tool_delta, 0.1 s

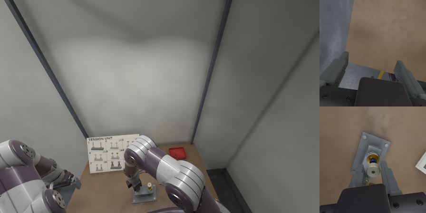R -150 815 283, 0 100 0, -60 0 80, 33. L -514 722 241, 0 100 0, 97 0 23, 94. Base. Camera 959, 0 56 83, 100 0 0

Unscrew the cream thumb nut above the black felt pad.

R500500500500500556500 L500500500
